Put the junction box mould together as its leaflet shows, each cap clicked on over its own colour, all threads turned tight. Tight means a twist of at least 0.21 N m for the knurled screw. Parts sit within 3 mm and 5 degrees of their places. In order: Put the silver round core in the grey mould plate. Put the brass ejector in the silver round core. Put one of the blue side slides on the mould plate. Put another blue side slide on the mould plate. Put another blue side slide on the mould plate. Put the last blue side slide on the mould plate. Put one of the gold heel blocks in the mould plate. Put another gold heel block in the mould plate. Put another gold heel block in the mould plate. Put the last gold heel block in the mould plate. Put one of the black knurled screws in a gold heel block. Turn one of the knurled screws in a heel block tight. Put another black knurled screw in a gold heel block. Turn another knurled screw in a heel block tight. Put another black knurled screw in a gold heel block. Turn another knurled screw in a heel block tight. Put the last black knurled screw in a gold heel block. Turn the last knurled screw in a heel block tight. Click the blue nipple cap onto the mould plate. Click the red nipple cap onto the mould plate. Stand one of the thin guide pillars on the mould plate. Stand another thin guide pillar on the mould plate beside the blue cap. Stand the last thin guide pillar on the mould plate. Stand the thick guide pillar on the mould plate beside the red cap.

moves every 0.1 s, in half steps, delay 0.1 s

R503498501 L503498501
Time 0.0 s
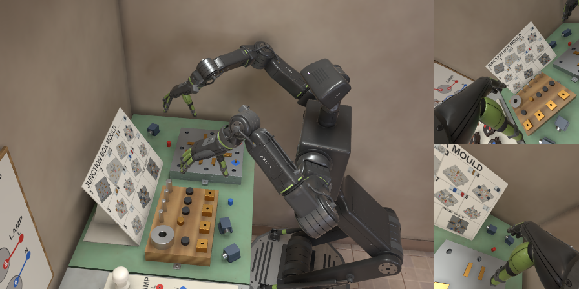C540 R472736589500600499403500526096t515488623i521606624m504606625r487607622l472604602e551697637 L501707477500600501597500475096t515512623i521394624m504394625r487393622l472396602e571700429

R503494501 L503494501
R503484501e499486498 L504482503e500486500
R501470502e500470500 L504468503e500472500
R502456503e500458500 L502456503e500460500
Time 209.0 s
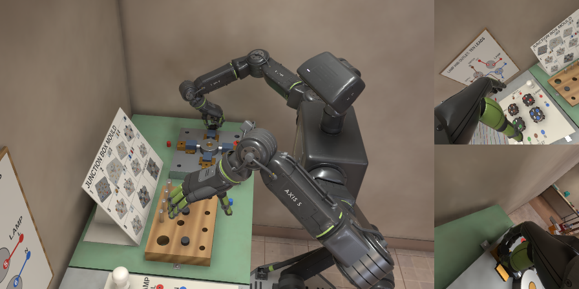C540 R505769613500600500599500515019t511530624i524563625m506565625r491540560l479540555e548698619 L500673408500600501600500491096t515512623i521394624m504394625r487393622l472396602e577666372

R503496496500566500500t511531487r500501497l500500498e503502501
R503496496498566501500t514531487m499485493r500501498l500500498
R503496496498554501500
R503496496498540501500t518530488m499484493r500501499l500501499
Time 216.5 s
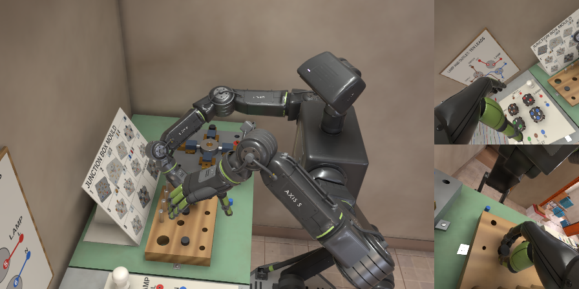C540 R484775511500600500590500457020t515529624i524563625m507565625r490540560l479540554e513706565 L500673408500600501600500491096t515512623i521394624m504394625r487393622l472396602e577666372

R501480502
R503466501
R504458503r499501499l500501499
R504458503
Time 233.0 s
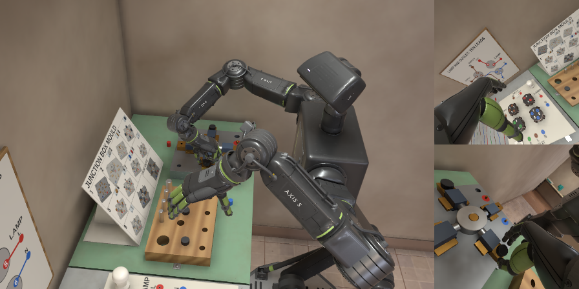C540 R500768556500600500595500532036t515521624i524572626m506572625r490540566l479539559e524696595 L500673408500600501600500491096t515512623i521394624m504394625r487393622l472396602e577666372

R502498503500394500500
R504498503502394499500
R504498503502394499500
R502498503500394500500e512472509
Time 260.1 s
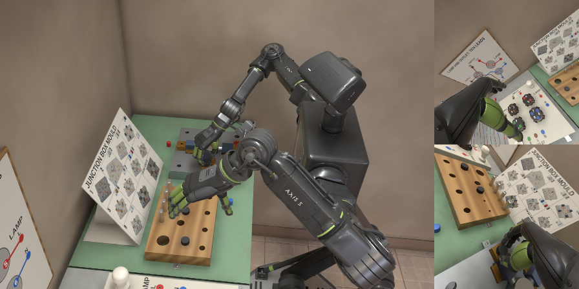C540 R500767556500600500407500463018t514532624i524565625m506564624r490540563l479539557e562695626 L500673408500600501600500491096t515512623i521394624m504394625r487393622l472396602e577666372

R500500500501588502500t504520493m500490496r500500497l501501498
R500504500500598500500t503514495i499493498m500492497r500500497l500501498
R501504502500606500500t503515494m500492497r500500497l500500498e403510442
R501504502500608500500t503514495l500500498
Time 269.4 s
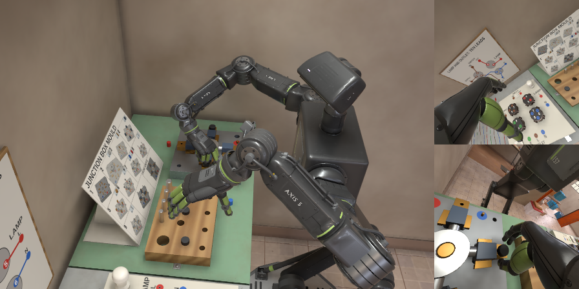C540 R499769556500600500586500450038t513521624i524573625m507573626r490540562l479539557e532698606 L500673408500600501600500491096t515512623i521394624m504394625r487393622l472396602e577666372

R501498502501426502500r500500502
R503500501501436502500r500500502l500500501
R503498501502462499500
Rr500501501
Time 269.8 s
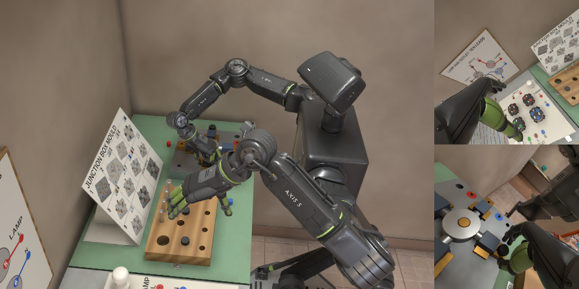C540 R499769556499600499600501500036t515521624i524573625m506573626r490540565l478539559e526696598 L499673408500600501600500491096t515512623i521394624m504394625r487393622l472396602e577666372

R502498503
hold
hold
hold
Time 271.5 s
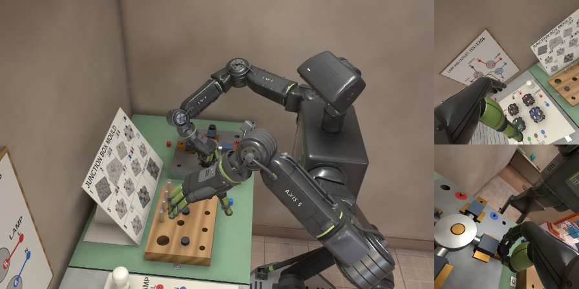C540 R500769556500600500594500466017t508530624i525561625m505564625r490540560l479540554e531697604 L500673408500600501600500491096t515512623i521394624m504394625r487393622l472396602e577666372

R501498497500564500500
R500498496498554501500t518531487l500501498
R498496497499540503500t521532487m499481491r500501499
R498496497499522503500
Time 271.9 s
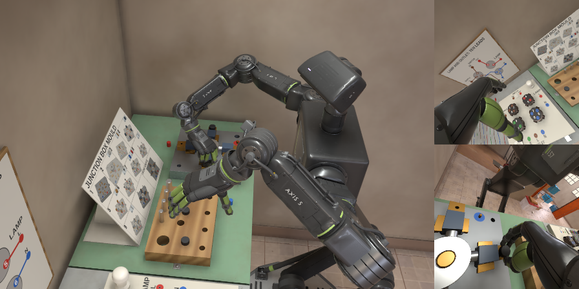C540 R500770556501600500573499431016t503531623i525560624m507564626r490541557l478541552e536697610 L500673408500600501600500491096t515512623i521394624m504394625r487393622l472396602e577666372

Rt522531487i496488495r499501499l500501499
Rt523532487i496487495m498481491r499501499
hold
Rt515525492i497490497m499486494
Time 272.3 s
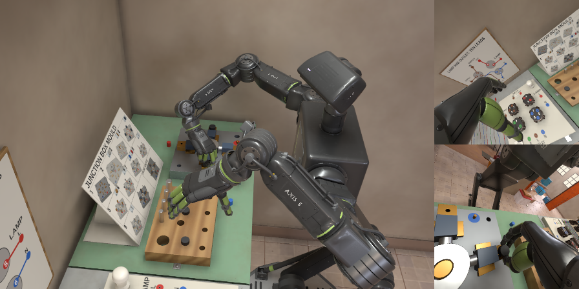C540 R500770556500600500569500428016t505531623i525561625m507564625r490542556l478542551e537697610 L500673408500600501600500491096t515512623i521394624m504394625r487393622l472396602e577666372

Rt506509498i499496499m501495498
R500496500t500499500i500501500m501501500
Rt500497500i500503500m501504500
Rt500495500i500504500m500505500
Rt506489501i500510500m500510500r500498504l500500503
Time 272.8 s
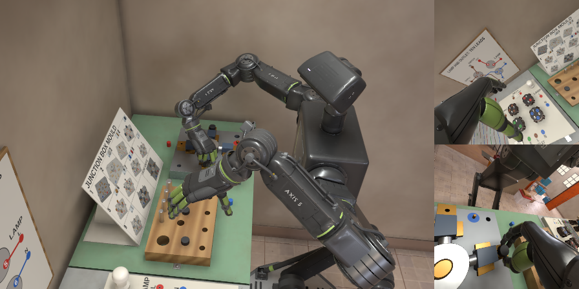C540 R499769556500600500569500427022t504529623i525565625m507567626r490542556l478542551e537697611 L500673408500600501600500491096t515512623i521394624m504394625r487393622l472396602e577666372

R503498501t508492501i499510500m499506500r500499504l501498505
Rt508496501i499505500m499502500r500500505l501497504
R503494501t505500500i499500500r500499505l501498504
R504478503t503501500r500499505l500500503
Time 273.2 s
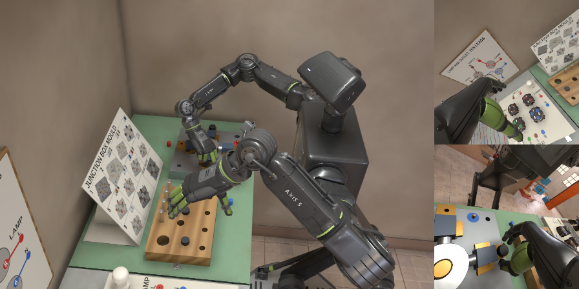C540 R499769556500600500568500427038t511520624i525574625m506573626r490541560l478540555e537697611 L500673408500600501600500491096t515512623i521394624m504394625r487393622l472396602e577666372

R504464503l500500503
R503472501r500500502
hold
Rl501500501
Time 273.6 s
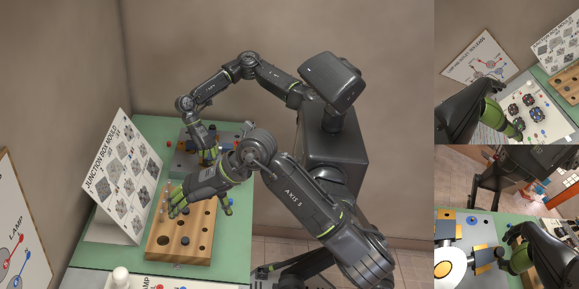C540 R500764556500600500568500427036t514521624i524572625m506572626r490540566l478539559e538695611 L500673408500600501600500491096t515512623i521394624m504394625r487393622l472396602e577666372

R501498502
R501494502
R503478501
R503462501
R503470501
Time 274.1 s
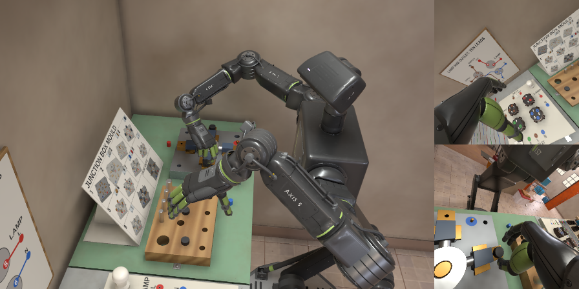C540 R500761556500600500568500427036t514521624i524572625m506572626r490540566l479539560e539693612 L500673408500600501600500491096t515512623i521394624m504394625r487393622l472396602e577666372

R503488501
hold
hold
B503501500
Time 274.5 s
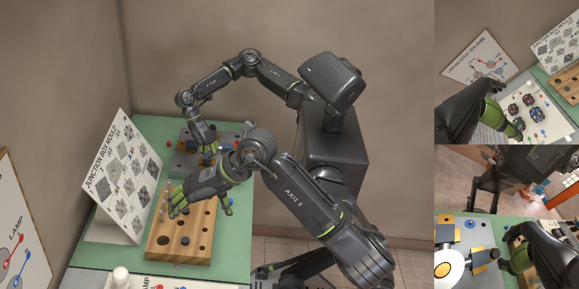C540 R500759556500600500568500427036t514521624i524572625m506572626r490540566l479539560e539693612 L500673408500600501600500491096t515512623i521394624m504394625r487393622l472396602e577666372

B511502501
B519503501
B518503501
hold
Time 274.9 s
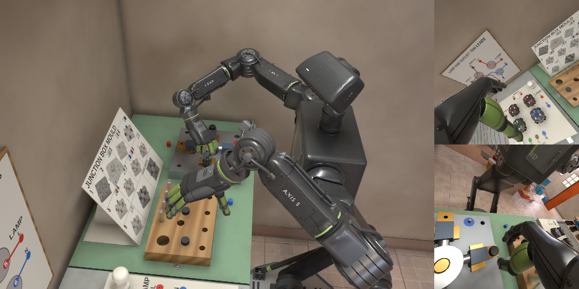C540 R496758555499600500569500427036t514521624i524572625m506572626r490540566l479539560e534693611 L497672407499600501600501491096t515512623i521394624m504394625r487393622l472396602e573666371

hold
hold
hold
hold
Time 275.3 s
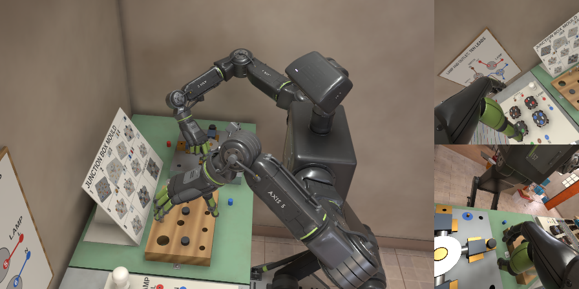C540 R493759555500600500569500427036t514521624i524572625m506572626r490540566l479539560e532693611 L493673407500600501600500491096t515512623i521394624m504394625r487393622l472396602e571666371

hold
hold
hold
hold
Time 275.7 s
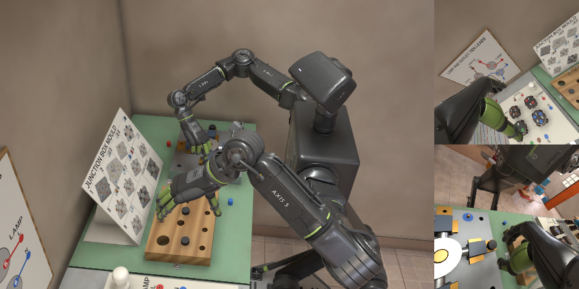C540 R493759555500600500569500427036t514521624i524572625m506572626r490540566l479539560e532693611 L493673407500600501600500491096t515512623i521394624m504394625r487393622l472396602e571666371

R505496502
R502498495t501498500i500502500m500502499
R496498472500504500500
R490498446500510500500m500502500 L498500501
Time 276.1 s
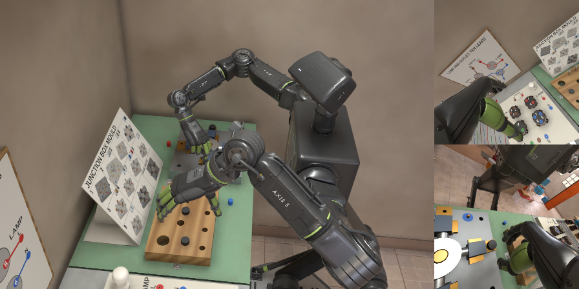C540 R493759554500600500568500427038t515520624i524573625m506573625r490540566l479539560e531693610 L494673407500600501600500491096t515512623i521394624m504394625r487393622l472396602e571666371

R489496419500514500500
R487496399500518500500
R486500389500520500500
R484508385500520500500
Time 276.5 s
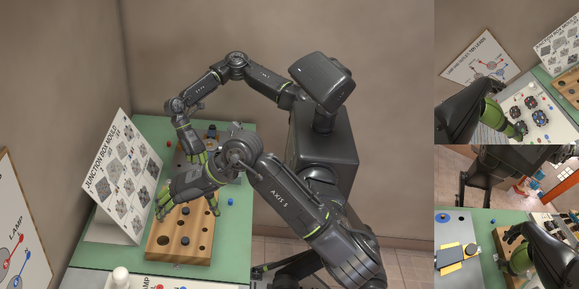C540 R490758538500600500561500421040t515519624i524574625m506575625r490540566l479539560e525692604 L493673407500600501600500491096t515512623i521394624m504394625r487393622l472396602e571666371

R483520388499518503500
R483526392499518503500
R487528407498516501500e462510432
R487524424498514501500
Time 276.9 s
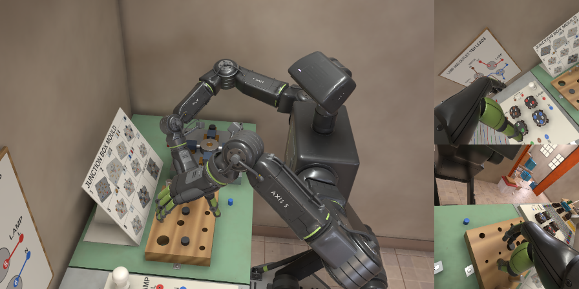C540 R486763511500600501548500412040t515519624i524574625m506575625r490540566l479539560e513694586 L493673407500600501600500491096t515512623i521394624m504394625r487393622l472396602e571666371

R490522446499510503500
R497518465499508503500
R499514482
R500512491498502501500
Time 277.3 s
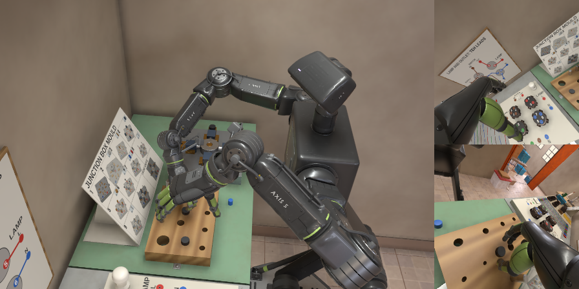C540 R484768500500600501542501409040t515519624i524574625m506575625r490540566l479539560e510696579 L493673407500600501600500491096t515512623i521394624m504394625r487393622l472396602e571666371

R501510497
R502506499
R501502502
hold
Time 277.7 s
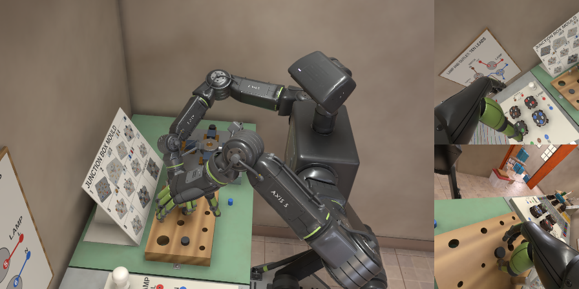C540 R483770499500600500542500409040t515519624i524574625m506575625r490540566l479539560e510697578 L493673407500600501600500491096t515512623i521394624m504394625r487393622l472396602e571666371

hold
hold
hold
R503498501
hold
R504498503
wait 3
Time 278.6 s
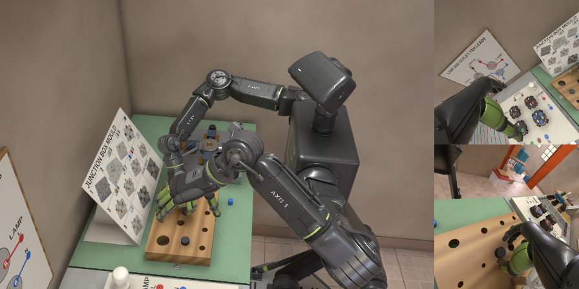C540 R484770499500600500542500409040t515519624i524574625m506575625r490540566l479539560e510697578 L493673407500600501600500491096t515512623i521394624m504394625r487393622l472396602e571666371

R501506502
R498516501
R498522501
R501520502
R503512501
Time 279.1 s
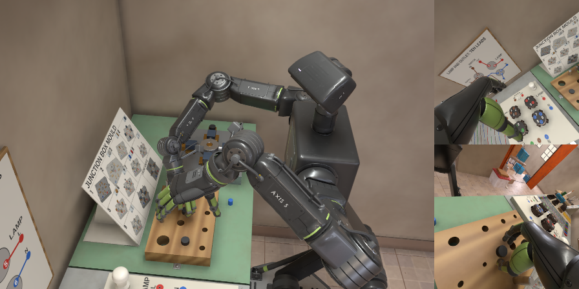C540 R483774499500600500542500409040t515519624i524574625m506575625r490540566l479539560e509700578 L493673407500600501600500491096t515512623i521394624m504394625r487393622l472396602e571666371

hold
hold
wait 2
R502498503
R500498504
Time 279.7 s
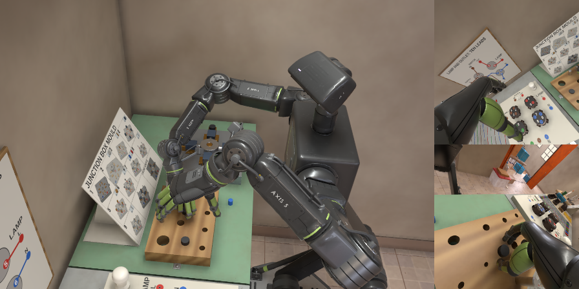C540 R483775499500600500542500409040t515519624i524574625m506575625r490540566l479539560e509700578 L493673407500600501600500491096t515512623i521394624m504394625r487393622l472396602e571666371

hold
R501496502497500499500
hold
R503498501500500500500
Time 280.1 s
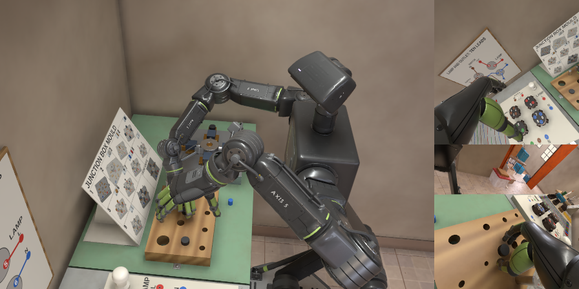C540 R483775499500600499542499409040t515519624i524574625m506575625r490540566l479539560e509701578 L493673407500600501600500491096t515512623i521394624m504394625r487393622l472396602e571666371

Rt500506500i500494500m500494500
Rt500512500i500488500m500488500
Ri500488500m500488500
Rt500501500i499499500m500499500
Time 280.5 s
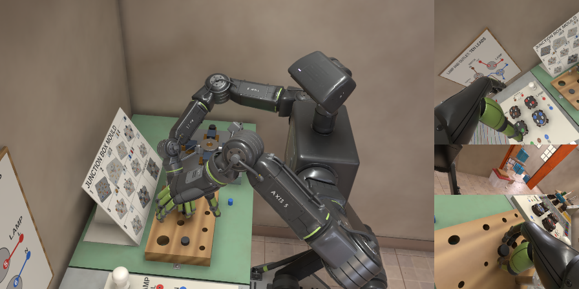C540 R483775499500600500542500409029t515525624i524568625m506569625r490540566l479539560e509701578 L493673407500600501600500491096t515512623i521394624m504394625r487393622l472396602e571666371

Rt500505498i499499499m500498498r500500499l500500499
Rt501514496i499495498m500494497r500500497l500500497
Rt502521494i499490497m500490496
Rt502519494r500500497l501500497
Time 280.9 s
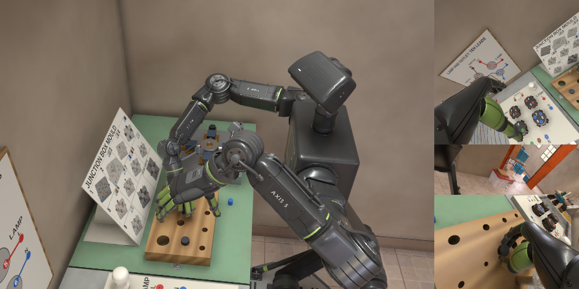C540 R483775499500600500542500409021t515529624i524565625m506566625r490540564l479539558e509701578 L493673407500600501600500491096t515512623i521394624m504394625r487393622l472396602e571666371

Rt502519494i498489497m500489496r500500497
Ri498488497m499488496l501501498
Rt501519494r500500497l500501498
R502494503i498489497m499489496l500500498
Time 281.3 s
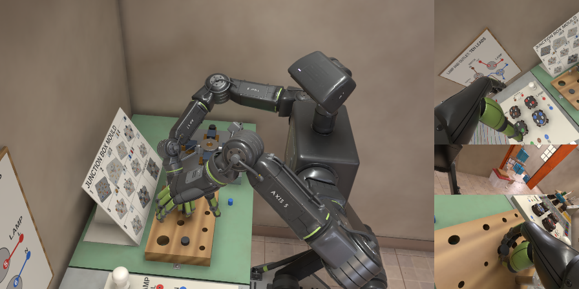C540 R483775499500600500542500409020t516529624i524564625m506565625r490540561l479540555e509701578 L493673407500600501600500491096t515512623i521394624m504394625r487393622l472396602e571666371

R502482503t501520493m500490496r500501497l500500498
R501466502
R503458501
R503458501r500501498l500501499
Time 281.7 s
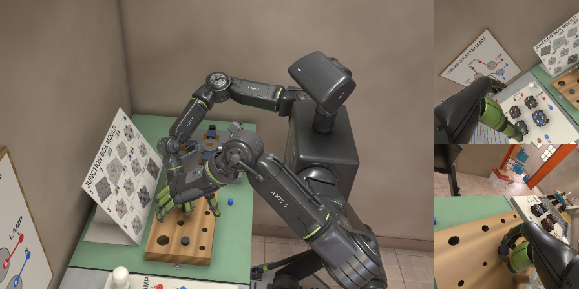C540 R483770499500600499542500409020t515529624i523564625m506564625r490541558l479540552e510698579 L493673407500600501600500491096t515512623i521394624m504394625r487393622l472396602e571666371

R504456503
R502454508
R499450531500504500500r500502499l500501499
R495450560500508500500
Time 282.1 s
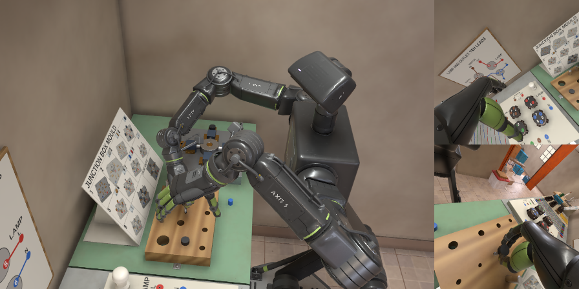C540 R483761500500600499542500409020t515529624i523564625m506564625r490542556l478541551e511692582 L493673407500600501600500491096t515512623i521394624m504394625r487393622l472396602e571666371

R492458592500512500500
R492470612500514500500
R490476620500514500500
R488476621500514500500
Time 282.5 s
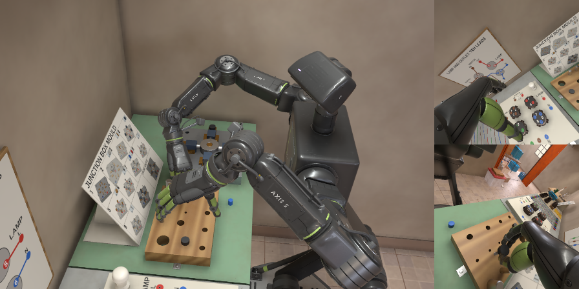C540 R481753521499600499533500406020t515529624i523564625m506564625r490543556l478542551e521689598 L493673407500600501600500491096t515512623i521394624m504394625r487393622l472396602e571666371

R489478619502514499500
R489484619502514499500
R488490621500516500500
R488494621500516500500
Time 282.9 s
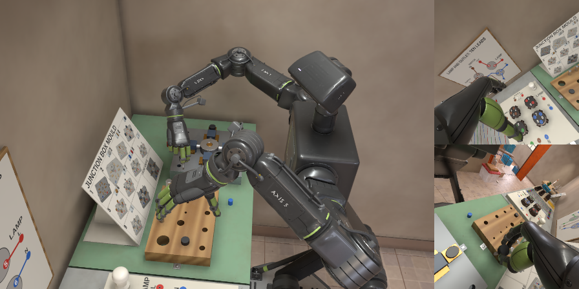C540 R478750543500600500524500403020t515529624i523564625m506564625r490543556l478542551e529689608 L493673407500600501600500491096t515512623i521394624m504394625r487393622l472396602e571666371

R488498621502514499500e538504531
R487500620502514499500e532502524
R489500612500514500500e527502519
R490500597500512500500e519510514
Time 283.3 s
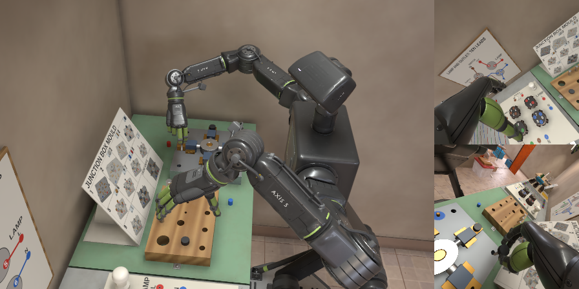C540 R475750573500600500511500401020t515529624i523564625m506564625r490543556l478542551e540691616 L493673407500600501600500491096t515512623i521394624m504394625r487393622l472396602e571666371

R493506573503508501500e508508507
R497514548503506501500
R499516523
R500516509
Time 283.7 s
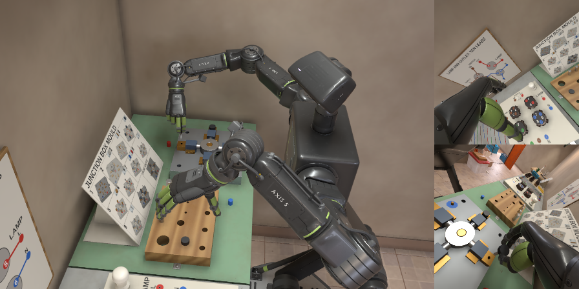C540 R474752587500600500505500400020t515529624i523564625m506564625r490543556l478542551e541693618 L493673407500600501600500491096t515512623i521394624m504394625r487393622l472396602e571666371

R501512502
R501508502
hold
hold
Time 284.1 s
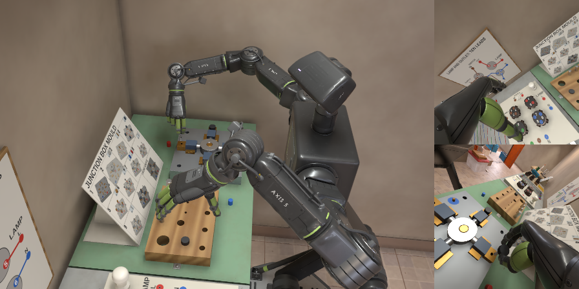C540 R474755588500600500505500400020t515529624i523564625m506564625r490543556l478542551e541694618 L493673407500600501600500491096t515512623i521394624m504394625r487393622l472396602e571666371

hold
hold
hold
R502498499
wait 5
R503498498
hold
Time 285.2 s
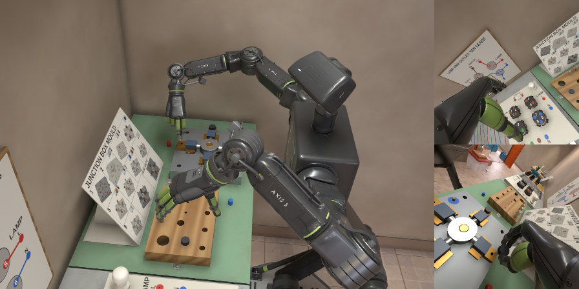C540 R474755587500600500505500400020t515529624i523564625m506564625r490543556l478542551e541694618 L493673407500600501600500491096t515512623i521394624m504394625r487393622l472396602e571666371

hold
hold
R503504501497502499500
R504508500496502497500
R504510500496500497500t500520494i499489496
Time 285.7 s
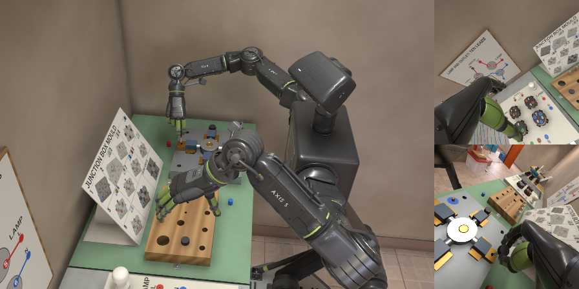C540 R474757587501600499504499400020t515529624i523564625m506564625r490543556l478542551e541694618 L493673407500600501600500491096t515512623i521394624m504394625r487393622l472396602e571666371

R504506500
R503502501499500498500
hold
hold
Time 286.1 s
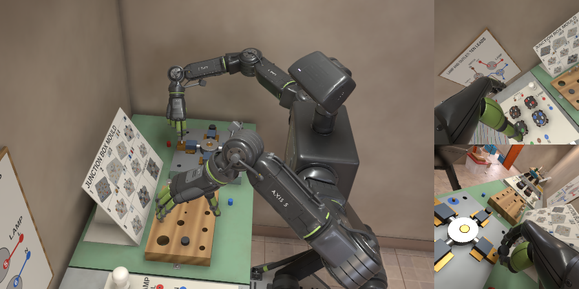C540 R474758587502600498504498400020t514529624i524563625m506564625r490543556l478542551e540695618 L493673407500600501600500491096t515512623i521394624m504394625r487393622l472396602e571666371

hold
hold
R503498498502500503500t503521493m500491497
hold
R503496501504500503500
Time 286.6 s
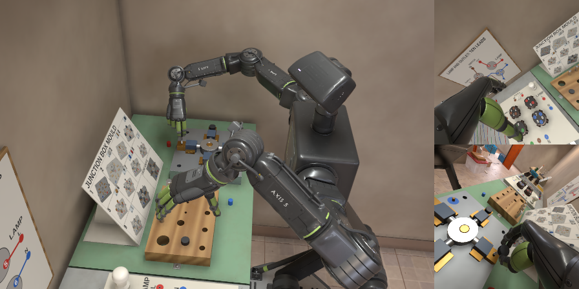C540 R474758587501600499505499400020t514529624i524563625m506565625r490543556l478542551e541695618 L493673407500600501600500491096t515512623i521394624m504394625r487393622l472396602e571666371

R503496501504500503500
hold
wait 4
R501500502
R501502502501498502500
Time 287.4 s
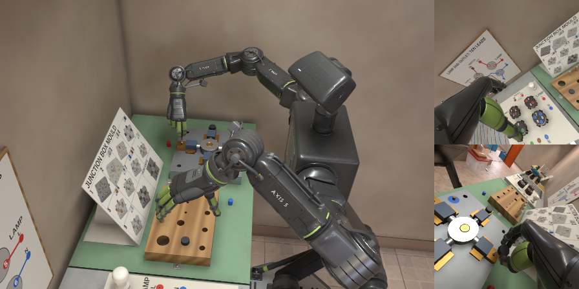C540 R474758587500600501505501400020t514529624i524563625m506565625r490543556l478542551e541695618 L493673407500600501600500491096t515512623i521394624m504394625r487393622l472396602e571666371

R501502502
R502504499t504521493
R502504499
R503506501
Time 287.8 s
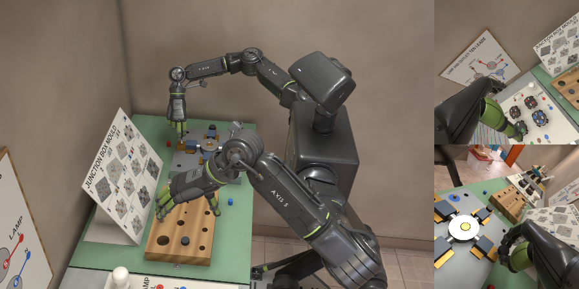C540 R474759587499600501505501400020t515529624i524563625m506565625r490543556l478542551e541695618 L493673407500600501600500491096t515512623i521394624m504394625r487393622l472396602e571666371

R503506501 L503498501
hold
hold
hold
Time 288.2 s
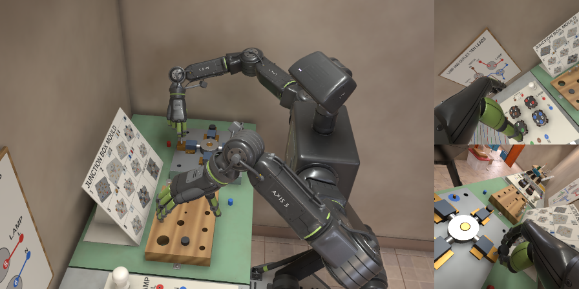C540 R474759587499600501505501400020t515529624i524564625m506565625r490543556l478542551e541695618 L493673407500600501600500491096t515512623i521394624m504394625r487393622l472396602e571666371

R503500501
R503496501
R503492501
R503490501
R503492501
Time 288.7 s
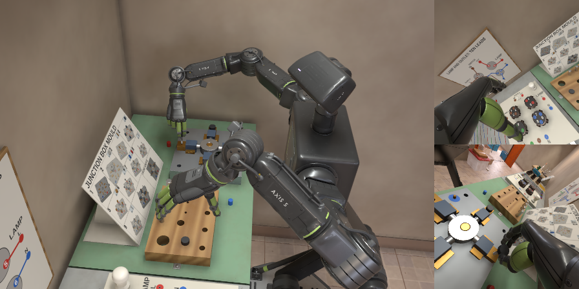C540 R474758587499600501505501400020t516529624i524564625m506565625r490543556l478542551e541695618 L493673407500600501600500491096t515512623i521394624m504394625r487393622l472396602e571666371

hold
hold
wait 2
R503500501497500502500
R503500501495502503500
